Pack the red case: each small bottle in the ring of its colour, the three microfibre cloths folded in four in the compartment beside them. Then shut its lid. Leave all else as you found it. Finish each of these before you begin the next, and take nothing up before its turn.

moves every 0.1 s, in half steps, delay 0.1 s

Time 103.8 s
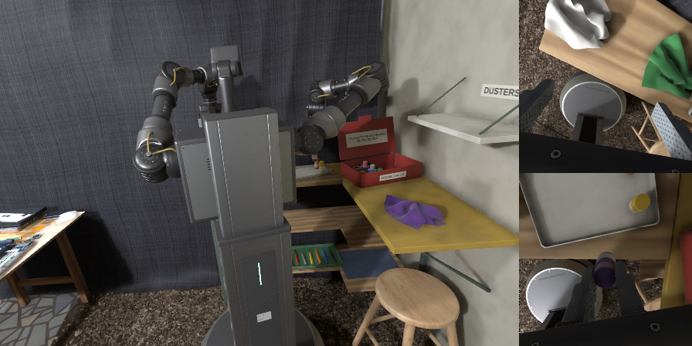C522 R563602568496599514598501521021e611521519 L438570584500600500597500523110e412503525

R599500468e525494412
R601500484e513488425
R600502508e500480452
R597502528e492478481
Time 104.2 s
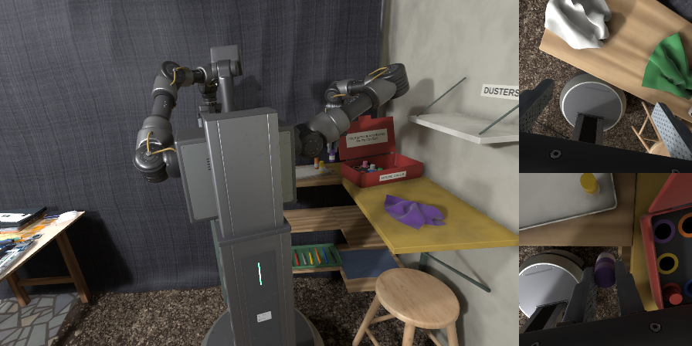C522 R583603561496599513598501521021e618522501 L438570584500600500597500523110e412503525

R596504540e494488503
R585510545500500498500e498502518
R557520531
R524526515
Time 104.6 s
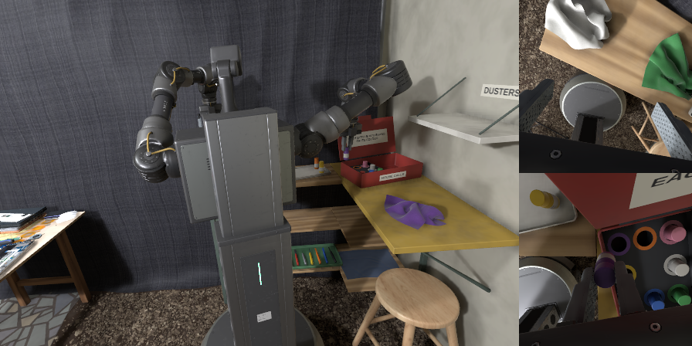C522 R602604568496599513598501521021e617520500 L438570584500600500597500523110e412503525

R503518504
hold
R500500500
hold
